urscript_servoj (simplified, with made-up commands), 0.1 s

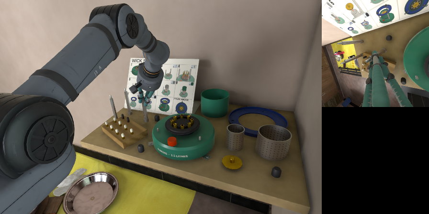R joints -4 -1 63 62 30 48 -65, 783 202 140, 29 48 -83, 53 -80 -28, 19. Torso joints 812. Base. Camera 118 -268 523, 77 44 -46, 45 -89 -11
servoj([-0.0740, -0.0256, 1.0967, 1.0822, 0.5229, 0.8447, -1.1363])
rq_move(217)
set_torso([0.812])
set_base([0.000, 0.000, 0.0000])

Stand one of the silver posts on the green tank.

servoj([-0.0325, -0.0070, 1.0610, 1.0429, 0.4653, 0.9302, -1.1214])
rq_move(233)
set_base([0.000, 0.000, -0.0001])
